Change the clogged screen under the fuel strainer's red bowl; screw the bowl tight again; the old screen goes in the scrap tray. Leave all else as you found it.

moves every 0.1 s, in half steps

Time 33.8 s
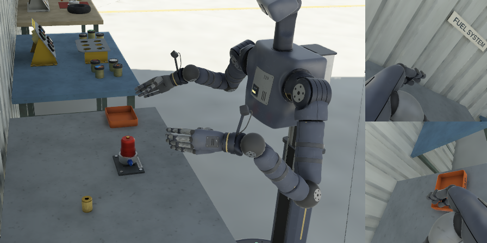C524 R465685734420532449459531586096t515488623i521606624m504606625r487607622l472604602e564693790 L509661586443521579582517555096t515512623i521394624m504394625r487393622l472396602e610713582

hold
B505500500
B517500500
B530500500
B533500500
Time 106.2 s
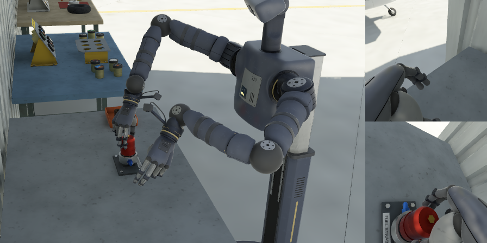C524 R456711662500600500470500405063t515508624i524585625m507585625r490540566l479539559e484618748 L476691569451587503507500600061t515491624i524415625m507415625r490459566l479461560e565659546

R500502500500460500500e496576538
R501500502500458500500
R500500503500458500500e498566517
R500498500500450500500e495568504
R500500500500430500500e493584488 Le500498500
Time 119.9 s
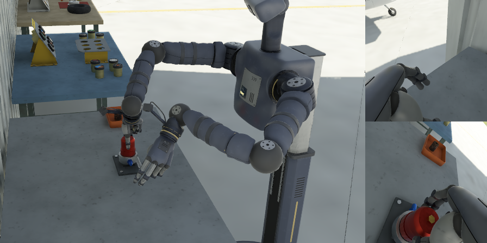C524 R456711662500600500491500600047t515515624i524577625m505577625r490543556l478542551e478635708 L476691569451587503507500600061t515491624i524415625m507415625r490459566l479461560e566659546

R497498500499496498500t499498500i500502500m500502500
R499500498500490500500t500498500i500503500m500503500
R500500500500472500500t500496499i500505500m500504500r500500501
R502500499500448500500t501492499i500508500m501510500r500499502l500500503
R501500502500422500500t501494500i500505500m501507500r500498506l501498505e499470531
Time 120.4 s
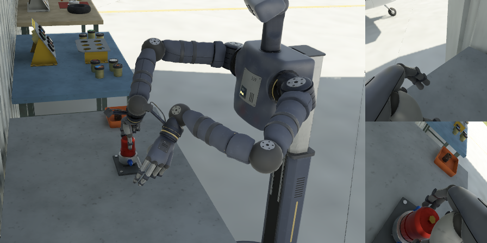C524 R456711662500600500462500593062t514508624i524585625m506585625r490542557l478542553e477633710 L476691569451587503507500600061t515491624i524415625m507415625r490459566l479461560e565659546

R501500502500402500500t501498500m501503500r500499504l501497506
R501498502500394500500l500499503e501462560
R500500500500392500500r500498503l500500502
R500500500500392500500r500498504l500499502e505474579
R503500500499392498500l501499503
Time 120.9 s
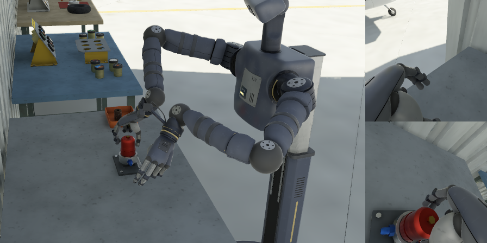C524 R456711662500600500401500517063t515507624i524586625m506586625r490539564l478539558e478625726 L476691569451587503507500600061t515491624i524415625m507415625r490459566l479461560e565659545

R503498500499392498500l500500501e512508604
R500500500498392501500r500501501l500500501e517526611
R497500502498396501500r500501501e521522597
R497500502500404500500
R497500500500426500500
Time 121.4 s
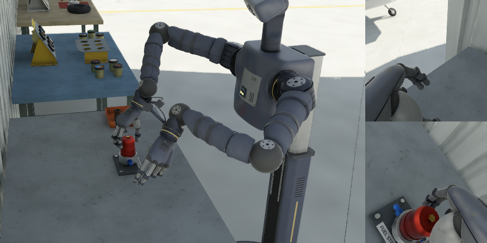C524 R457711663500600501429501429063t515507624i524586625m506586625r490540566l478539560e483627750 L476691569451587503507501600061t515491624i524415625m507415625r490459566l479461560e566659546

R499498498497448500500
R500500500499460498500e505472496
R498500501500462500500
R498498501500462500500
R497498500500462500500e500500500
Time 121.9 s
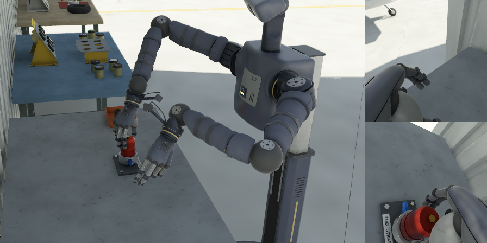C524 R456711662500600500461500408063t515507624i524586625m506586625r490540566l478539560e484620749 L476691569451587503507500600061t515491624i524415625m507415625r490459566l479461560e566659546

R497500500498460501500
R500502500500458500500e497566530
R500500503500458500500
R500500503500458500500e499568518
R500500500500452500500e496568505
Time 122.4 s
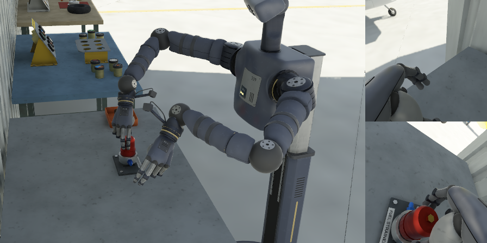C524 R456711662500600500499500400063t515507624i524586625m506586625r490540566l478539560e483634754 L476691569451587503507501600061t515491624i524415625m507415625r490459566l479461560e565659546

R502502499500430500500e492576486 Le498500501
R500500500500410500500
R500500500500398500500
R500498497498392501500
R500500497500390500500e481510399
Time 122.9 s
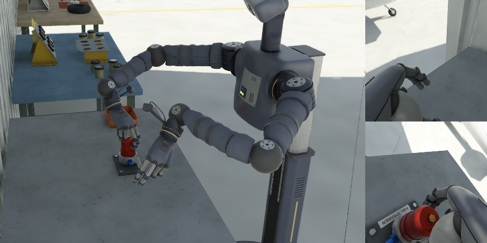C524 R456711662500600499577499436063t515507624i524586625m506586625r490540566l478539560e479648741 L476691569451587503507501600061t515491624i524415625m507415625r490459566l479461560e565659546

R502500499501390502500t500502500i500498500m500498500
R500498500502390503500t500506500i500497500e491494393
R500498500502394503500t500504500m500498500
R497498500501412502500t500511500i500490500m500490500
R498500501501434502500t500511500i500488500m500488500e503490448
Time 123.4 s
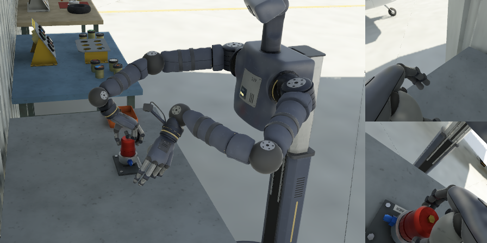C524 R456711662501600499598499522049t515515624i524579625m506579625r490540566l478539560e477649716 L476691569451587503507500600061t515491624i524415625m507415625r490459566l479461560e565659545

R498498501502462503500t500505500i500498500m500498500
R498498501t501521497i499493499m500494498r500500498l501500498
Rt503539489i498484497m499485495r500500497
Rt504545483i498478495m499480493l501501497
R501498502500502500500r500500497
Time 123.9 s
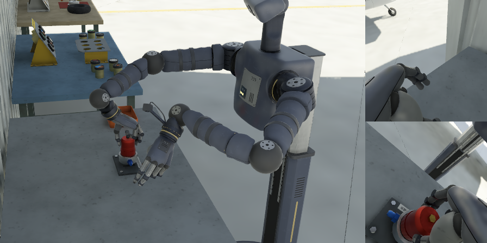C524 R456711662500600500595500533045t515518624i524578625m506578625r490540563l479540557e477647712 L476691569451587503507500600061t515491624i524415625m507415625r490459566l479461560e565659546

R503498500500520500500t504546481i498474493m500475491r500500497l501500498
R503500500500546500500m500476492r500500497l500500498
R501500502500574500500t504543483i497476494m500477492r500500497l500500498e496504554
R501500502500598500500t503539486i497479495m499479493l500500498
R500500500500608500500t503536489i497481496m499481495r500501497l500501498
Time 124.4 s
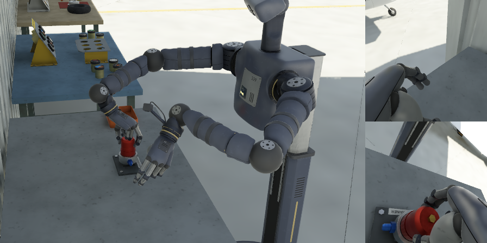C524 R456711662500600500596501471045t515518624i524577625m506578625r491540559l479540554e477648724 L476691569451587503507500600061t515491624i524415625m507415625r490459566l479461560e565659545

R500500500499610498500t503533490i498482496m499483495l500501498e511498607
R500500500498612501500t503531491i498483497l500501498
R500500500498610501500t503530492m500484496r499501499
R499500498497600500500t502530492i498484497l500501499e523478583
R497500500499592498500t502531491i498483497r499501499e519458558 Le500506500
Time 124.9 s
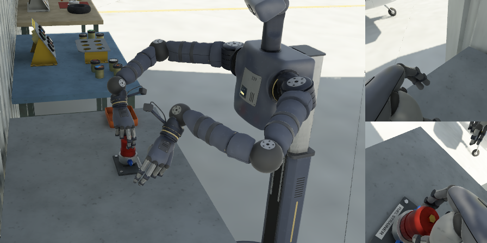C524 R456712662500600500528500404045t515518624i524577625m506578625r490541557l478541551e482646751 L476691569451587503507501600061t515491624i524415625m507415625r490459566l479461560e566659546

R497500500500582500500t502533490i498482496m500483495r500502499
R497500500500570500500t503535489i497481496m499482495
R497498500500562500500t503536489i497480496
R497500500500558500500m499481495
R499500498500558500500e502484503
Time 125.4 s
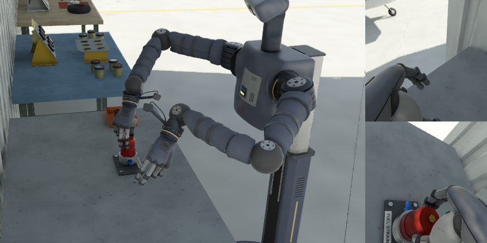C524 R457712662500600500467500405045t516518624i524577625m506578625r490543556l478542551e484635757 L476691569451587503507500600061t515491624i524415625m507415625r490459566l479461560e566660546

R500500500500560500500
R498500501500562500500
R497500500500566500500
R497500500500578500500t502535489i498481496m500483495
R497500500500592500500
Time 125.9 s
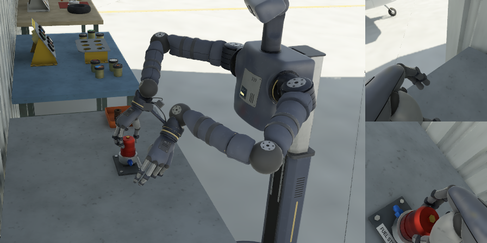C524 R457712662500600500417500445045t516517624i524577625m506578625r490543556l478542551e483639754 L476691569451587503507500600061t515491624i524415625m507415625r490459566l479461560e565660546

R497500500500604500500
R497500500500610500500t502534490i498482496e473514412
R497500500500612500500
R498500501500612500500e483516402
R498500501502610499500
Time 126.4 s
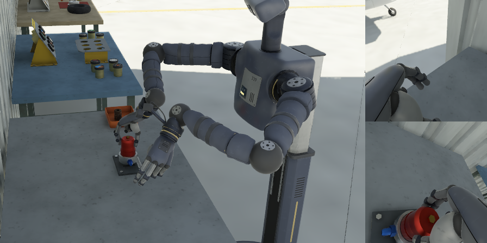C524 R456712662500600499409500542045t515517624i524577625m506578625r490543556l478542551e477644733 L476691569451587503507500600061t515491624i524415625m507415625r490459566l479461560e565660546

R498500501502610499500e495502411
R500500503502594499500t504533491i498484497m500484496e498476421
R500500503502572499500e501470442
R502498503502544499500t509533491i497485497
R502498503500518500500t511532491e500492487
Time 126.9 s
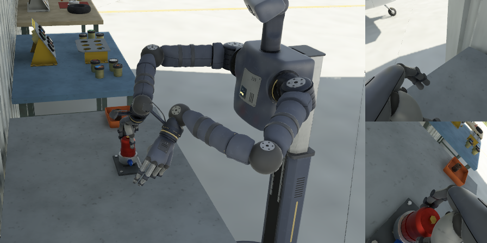C524 R456712662500600500454500589045t508517624i526575625m508579626r490543556l478542551e477641715 L476691569451587503507500600061t515491624i524415625m507415625r490459566l479461560e565660546

Rt513531492i496486497m498484495
Rt514530492
Rt515530492i496487497
R504498505499510498500e500494497 Le498500501
R504498505499518498500t516531491i496486497e501484489
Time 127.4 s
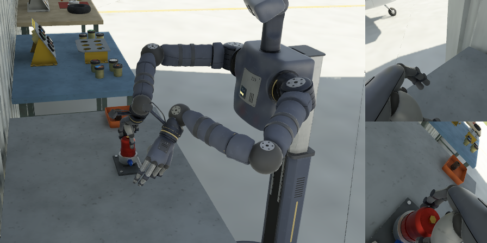C524 R456712662500600500457500590045t510517624i525576625m507577625r490543556l478542551e477640714 L476691569451587503507500600061t515491624i524415625m507415625r490459566l479461560e566660546

R502498503500522500500t517532491m498484496e502482483
R497498500500524500500t515534490i497484496e503480478
R494500499500518500500
Rt516533491i497483497m499488497
hold
Rt519533491i496484497
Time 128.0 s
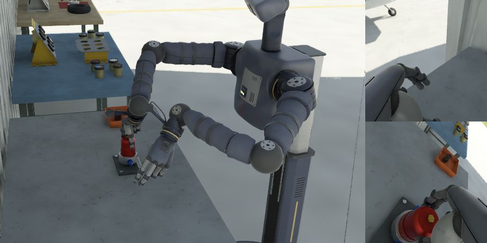C524 R457712662500600501468499595044t509517624i525576625m506576625r490543556l478542551e477636711 L476691569451587503507500600061t515491624i524415625m507415625r490459566l479461560e566659546

Rt519532491
R496500501497510500500
R496500501497518500500t519531492i497485497m499489497
R494500499498524501500e502496486
R494500499500524500500e504486482
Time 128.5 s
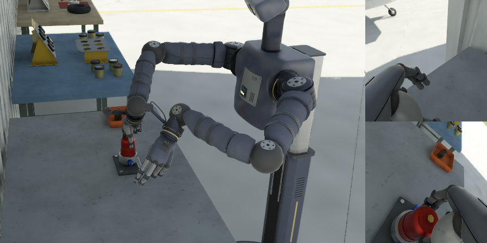C524 R457712662500600500478499598044t509517624i524577625m506576625r490543556l478542551e477636710 L476691569451587503507501600061t515491624i524415625m507415625r490459566l479461560e566659546

R494498499500518500500
hold
R492500499497506500500i496483497
Rt519530492m500491498
R489500499498504501500t515527493i498484497m500493498
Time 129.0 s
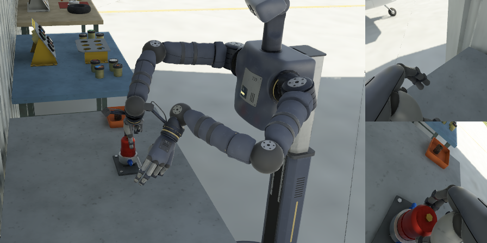C524 R458712662501600500483500599043t510518624i522578625m505574625r490543556l478542551e478635709 L476691569451587503507501600061t515491624i524415625m507415625r490459566l479461560e566660546

Rt508512498i499493499m500497499
Rt500499500i501500500m500501500
Rt501498500i500502500m500502500
Rt502497500i500503500m500503500
Rt502498500i500504500m500504500
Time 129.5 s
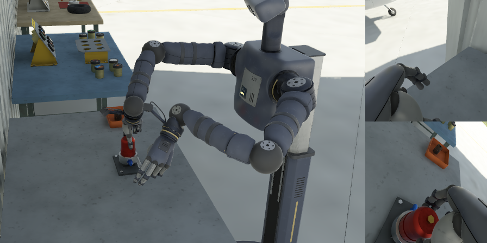C524 R457712662500600500485500599051t508513624i523580625m505578625r490543556l478542551e478635708 L476691569451587503507500600061t515491624i524415625m507415625r490459566l479461560e565660546

Rt504491500i500509500m501509500r500499502l500499501
Rt506491500i501506500m501511500r500498506l500500503
Rt505494501i501502500m501506501r500499504l500499504
Rt503500501m501501501r500497504l501497504
Ri500499500m501499500r500499503l501499504
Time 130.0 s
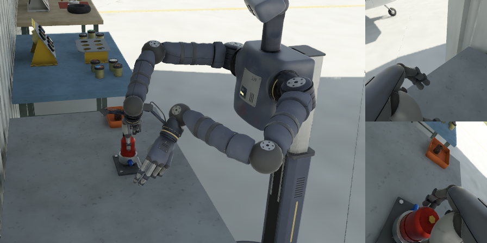C524 R456712662500600500485500599065t514506625i524586626m506587626r490540561l478539556e478635708 L476691569451587503507500600061t515491624i524415625m507415625r490459566l479461560e565660546

R500492500500498500500t501502500l500500503
R500478500500494500500t500499500i500502500m500502500r500500502l500500503e501482504
R500456500500488500500r500500502e503460510
R501434502500480500500t500497500i500503500m500502500r500500502e507436510
R492428509501474504500m500502500r500500502e510428520
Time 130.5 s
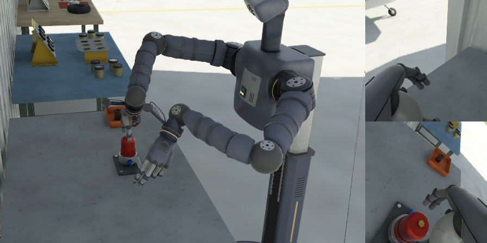C524 R456701662499600500473500596068t515505625i524588626m506589625r490540565l478539559e478627710 L476691569451587503507500600061t515491624i524415625m507415625r490459566l479461560e566660546

R482434519501470512500e508440534
R473450528501468517500i500501500e507454545
R466468534500468520500
R461480538501468522500
R461482538500470523500
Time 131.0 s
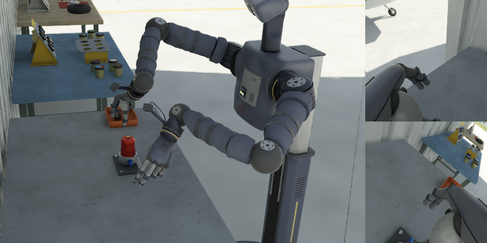C524 R447690671482598498446492584070t515504625i524590626m506590625r490540566l478539559e480616722 L476691569451587503507500600061t515491624i524415625m507415625r490459566l479461560e566660546

R462482536500470523500
R462482536500468523500
R462484539500470523500e506512574
R460484540500470523500e504534585
R466488534500474520500e507532575
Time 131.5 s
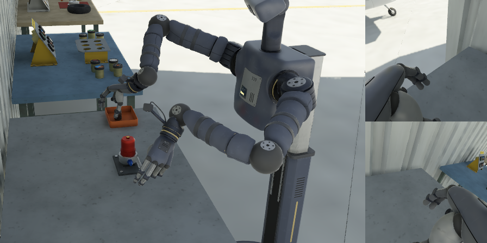C524 R435685681464593490427479565070t515504625i524590626m506590625r490540566l478539559e482617741 L476691569451587503507500600061t515491624i524415625m507415625r490459566l479461560e566660546

R475490524499482516500e509522554
R487494513500490510500e506514531
hold
hold
hold
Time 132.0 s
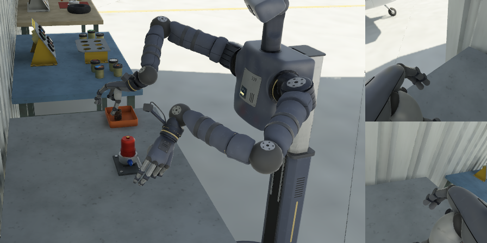C524 R433684683459590488425474560070t515504625i524590626m506590625r490540566l478539559e483620748 L476691569451587503507500600061t515491624i524415625m507415625r490459566l479461560e566660546

hold
hold
hold
hold
hold
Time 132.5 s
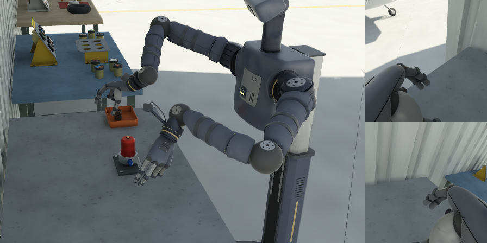C524 R433684683459590488425474561070t515504625i524590626m506590625r490540566l478539559e483620748 L476691569451587503507500600061t515491624i524415625m507415625r490459566l479461560e566660546

hold
hold
hold
hold
hold
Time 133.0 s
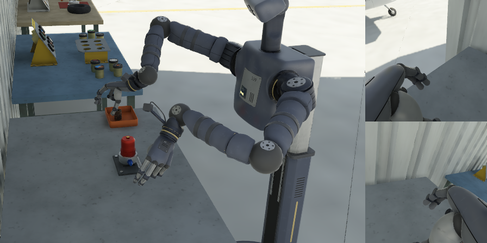C524 R433684683459590488425474561070t515504625i524590626m506590625r490540566l478539559e483620748 L476691569451587503507500600061t515491624i524415625m507415625r490459566l479461560e566660546

done
